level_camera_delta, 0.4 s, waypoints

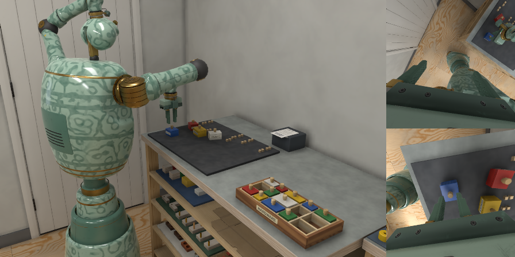R -118 588 1727, 1 100 0, 80 -1 60, 28. L -459 195 1775, 6 100 7, 78 0 -63, 110. Base. Camera 680, 0 34 94, 100 1 0

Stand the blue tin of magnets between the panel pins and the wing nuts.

R500529498500504500500 L500500500 B500500500
